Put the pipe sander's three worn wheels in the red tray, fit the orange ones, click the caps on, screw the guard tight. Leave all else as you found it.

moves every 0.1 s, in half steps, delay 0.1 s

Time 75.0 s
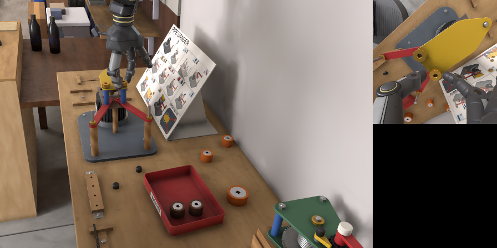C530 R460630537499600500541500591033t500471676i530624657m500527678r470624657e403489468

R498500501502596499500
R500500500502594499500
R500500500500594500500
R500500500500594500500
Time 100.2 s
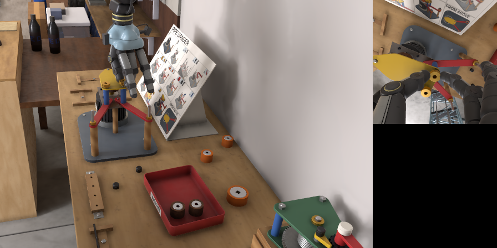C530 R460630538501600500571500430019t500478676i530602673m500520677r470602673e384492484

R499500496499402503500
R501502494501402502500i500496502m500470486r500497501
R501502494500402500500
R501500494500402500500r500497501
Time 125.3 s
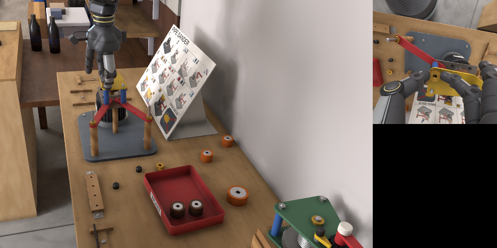C530 R447630533500600500449500586019t500478675i530600675m500520677r470595676e398485462

R500502500500406500500
R500502500500406500500
R500502500500406500500
R500502500500406500500
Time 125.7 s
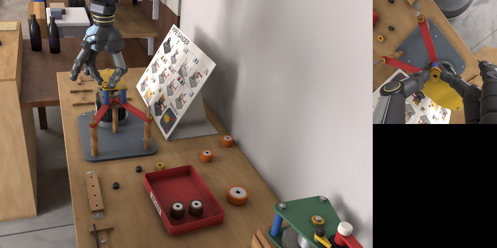C530 R447630533500600500406500535019t500478675i530600675m500520677r470595676e402485458

R500502500500406500500e517502489
R498502501501406502500
R498502501500406500500
R500502500500406500500
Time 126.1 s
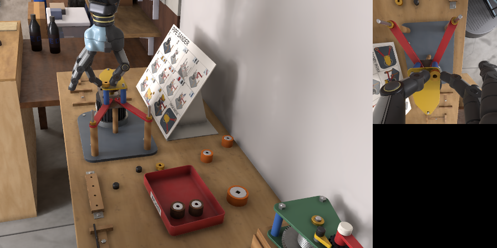C530 R447630533500600500405500468019t500478675i530600675m500520677r470595676e406486455

R497502499500408500500
R498502501500422500500e535508477
R498502501500440500500
R500502500501468502500e526508485
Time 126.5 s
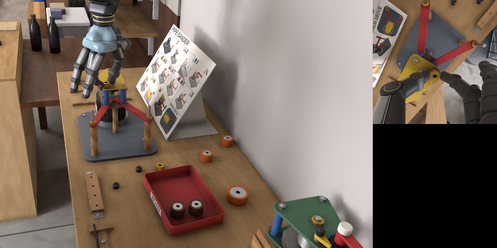C530 R447630533501600500443500418019t500478675i530600675m500520677r470595676e412487452

hold
R498502501500500500500
hold
hold
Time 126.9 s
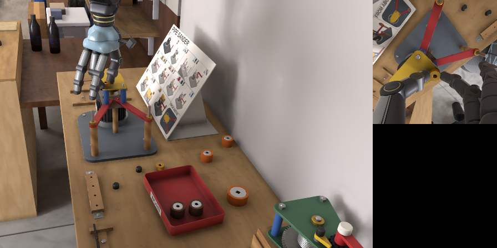C530 R448630533500600500455500410019t500478675i530600675m500520677r470595676e415487450

R497502499500498500500t500514495m500478492e513504494
R497502499500494500500t500504499m500493498e521508488
Rt500499500m500501500
hold
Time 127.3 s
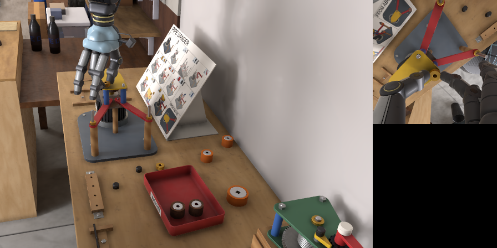C530 R447630533501600500458500409020t500477675i530600675m500521678r470595676e417488448

R498502501500500500500m500501500
R500502500500504500500t500500499
R500500500500524500500t500497500m500503500e503502501
R500500500500548500500t500496500m500504500
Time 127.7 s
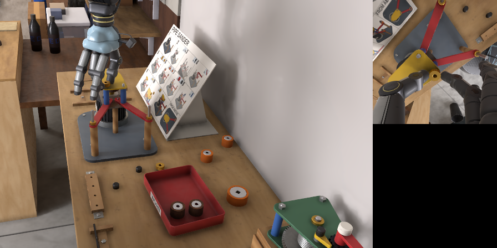C530 R447630533500600500458500409024t500475675i530600675m500523678r470595676e417488448

R500500500500572500500
R500500500500590500500i500507496m500502500r500509496
R500498500500598500500i500514491r500517491
R502500499500598500500i500519487r500521487
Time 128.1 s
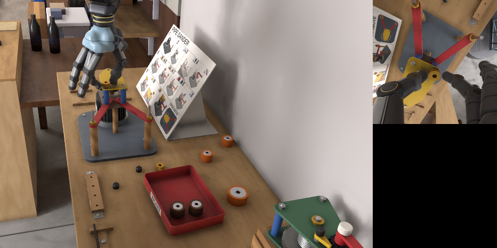C530 R447630533500600500421500439031t500472675i530601674m500526678r470596676e414488450

R502500499500596500500i500517488m500501500r500518487
R500500500500594500500t500499500i500512491r500512491
R500498500500594500500i500507494r500509493
R500498500500594500500r500506495
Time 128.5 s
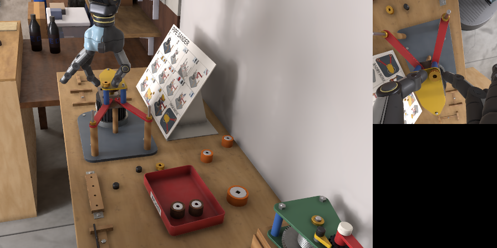C530 R447630533500600500400500504032t500471675i530621660m500527678r470619662e409486454

R500500500499596498500i500502498
R500500500499596498500
R500500500500594500500i500504496r500502498
R499498498500594500500r500503497
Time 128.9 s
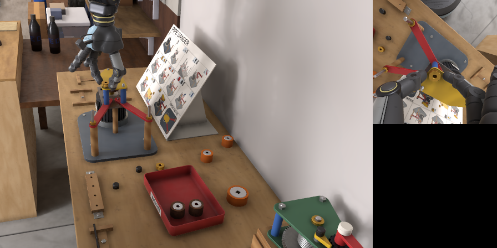C530 R447630533500600500426500567033t500471676i530622660m500527678r470622659e404485457

R501500497500594500500
R500500500500594500500i500504496
R500500500500596500500
R500498500500596500500r500504496
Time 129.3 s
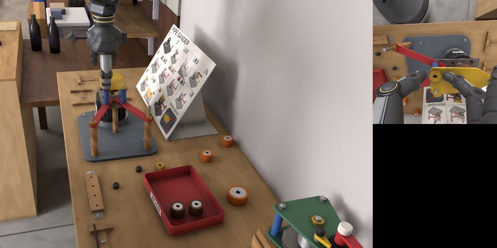C530 R447630533500600500484500599033t500471676i530622660m500527678r470622659e400485460

R500500500499594498500
R500500500499594498500
R500500500500594500500
R499500498502594499500
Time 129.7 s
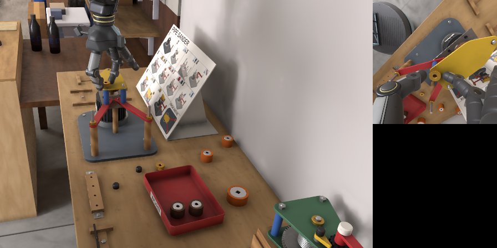C530 R447630533500600500551500586033t500471676i530622660m500527678r470622659e395485463

R499500498500594500500
R500500500500596500500
R501500502500596500500
R500500500499594498500
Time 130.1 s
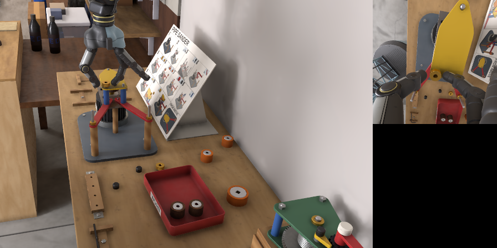C530 R447630533500600500594500534033t500471676i530622660m500527678r470622659e391485466

R500498500499594498500
R500498500502594499500
R500500500502594499500
R500500500500596500500
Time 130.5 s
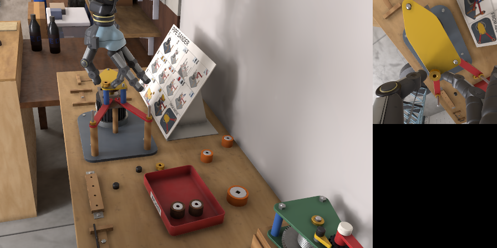C530 R447630533500600500594500467033t500471676i530622660m500527678r470622659e387485470

R500500500500596500500
R500500500499594498500
R499500498499594498500
R500500500500594500500
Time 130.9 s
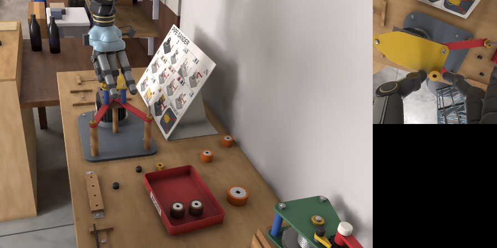C530 R447630533500600500551500414033t500471676i530622660m500527678r470622659e382486473

R500500500500596500500
R502498499500598500500
R500498500499598498500
R500500500499598498500
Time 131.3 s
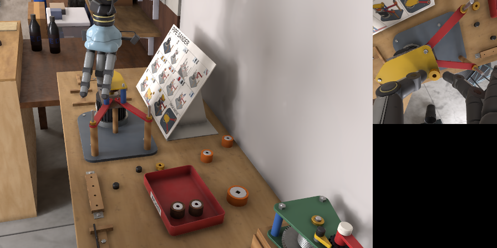C530 R447630533500600500484500401033t500471676i530622660m500527678r470622659e377488478

R500500500502596499500
R500500500502578499500
R500500500500554500500e473512525
R502500499498538501500e462522537
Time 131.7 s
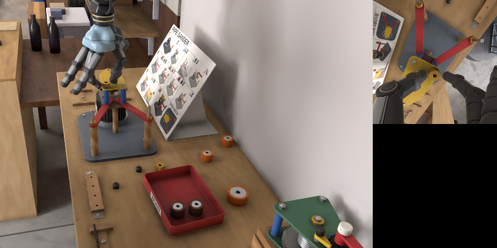C530 R447630533500600501427501432033t500471676i530622660m500527678r470622659e371490483

R500500500500526500500e456526542
hold
R500498500499502498500
hold
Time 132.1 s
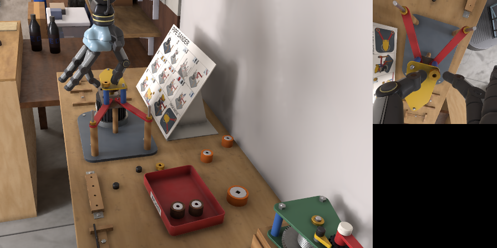C530 R447630533500600501415500448033t500471676i530622660m500527678r470622659e364494489

R500500500500500500500
R500502500500498500500t500502500i500503497m500497500r500503498
R502502499500494500500t500504500m500495500e496504508
R500502500500494500500e492506510
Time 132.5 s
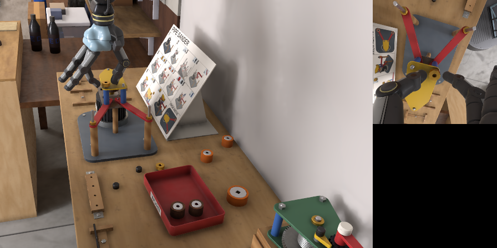C530 R447630533500600500415500448033t500471676i530622660m500527678r470623659e364494489

R498502501500496500500t500504500m500495500e494504506
Rt500504500m500495500
Rt500504500
R500500500500490500500t500502499i500503497m500495498e497502502
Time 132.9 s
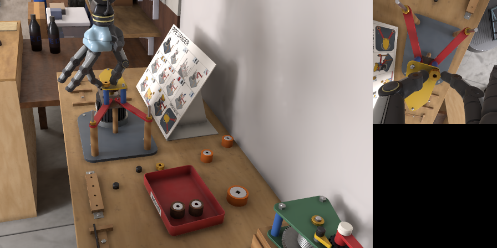C530 R447630533500600500416500445024t500475676i530621660m500522678r470625657e363495491

R500500500500468500500t500509497i500501499m500483494r500495505e502498499
R500500500500442500500t500517493i500497502m500472487r500493506
R502500499500418500500t500519492i500494505m500469485r500493506
R502500499500404500500t500520492i500493505m500469485r500490508
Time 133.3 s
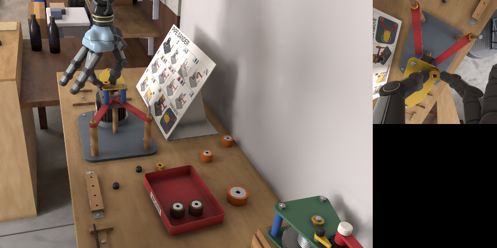C530 R447631533500600500430500428020t500477675i530619662m500520678r470622659e364494490

R500498500498400501500i500495504r500493505
R500498500498400501500i500496503r500495503
R500500500500400500500i500494504
R500498500501402502500i500497502r500501499
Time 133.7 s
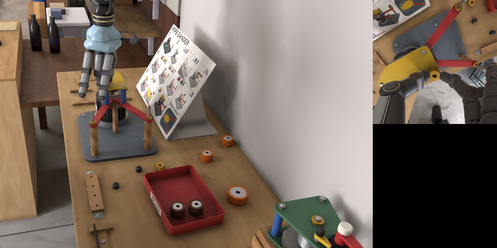C530 R447630533500600500493500400019t500477675i530611668m500520677r470608670e371490483

R500500500501402502500
R500500500500402500500i500499501r500504497
R500498500500402500500
R500500500500402500500
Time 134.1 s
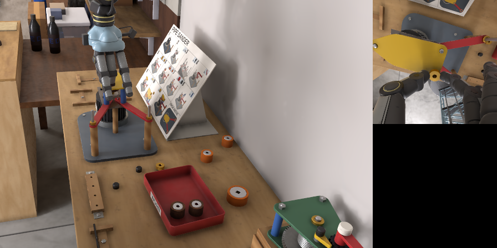C530 R447630533500600500560500420019t500477675i530608670m500520677r470603673e378487477

R500500500498402501500i500501500m500469486
R500500500500404500500
R500500500501406502500
R499500498501406502500
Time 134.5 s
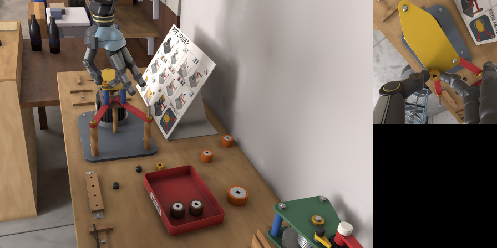C530 R447630533501600500598499478019t500477675i530607671m500520677r470602674e383486473

R500500500498406501500
R500500500498406501500
R499500498500406500500
R499500498501406502500
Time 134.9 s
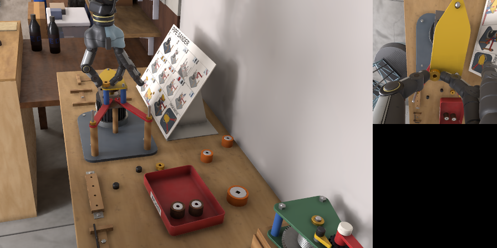C530 R447630533500600500589500545019t500477675i530607671m500520677r470602674e388485469

R499500498498406501500
R500502500498406501500
R499500498500406500500e515500490
R499500498501406502500
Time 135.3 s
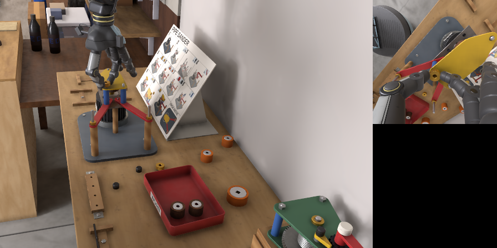C530 R447630533500600500541500591019t500477675i530607671m500520678r470602674e392485466

R500502500498406501500
R500502500498406501500
R499502498498406501500
R499500498500406500500
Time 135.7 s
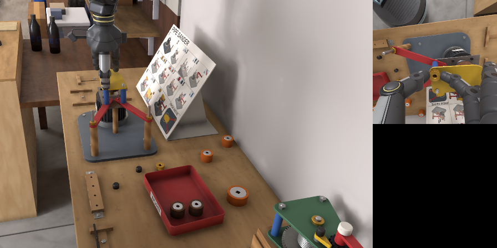C530 R447630533500600500475500597019t500477675i530607671m500520678r470602674e396485463

R499502498500406500500
R499502498500406500500
R500502500498406501500
R500502500498406501500
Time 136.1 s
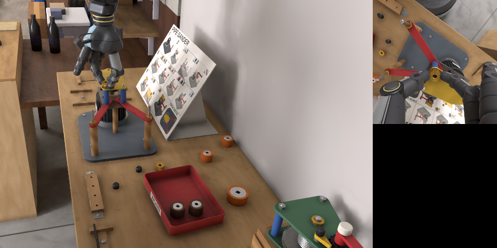C530 R447630533500600501419500559019t500477675i530607671m500520678r470602674e400485460

R500502500500406500500
R499502498500406500500
R499502498500406500500
R500502500500406500500
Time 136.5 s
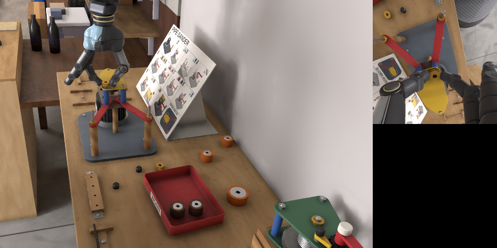C530 R447630533500600500400500495019t500477675i530607671m500520678r470602674e404485457

R500502500500406500500
R500502500500406500500e518506488
R500502500500414500500
R500502500500428500500e537510476
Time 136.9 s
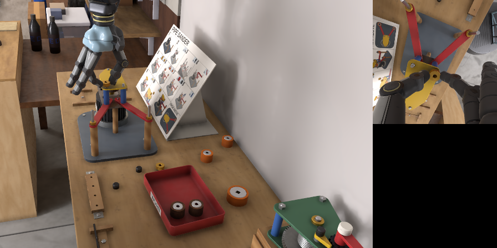C530 R447630533500600500425500433019t500477675i530607671m500520678r470602674e409486453

R500502500501450502500
R500502500501476502500
hold
hold
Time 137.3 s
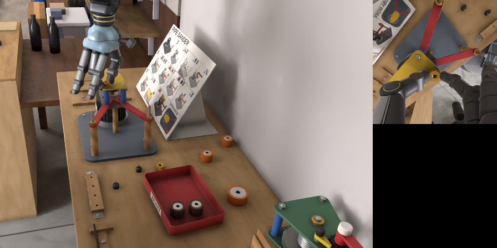C530 R447630533500600500456500410019t500477675i530607671m500520678r470602674e414487450

hold
R498502501500498500500t500510497m500484494r500503498e516504492
R500502500500494500500t500501500i500501500m500499500r500501500e524506486
R500502500t500499500m500501500e518506491
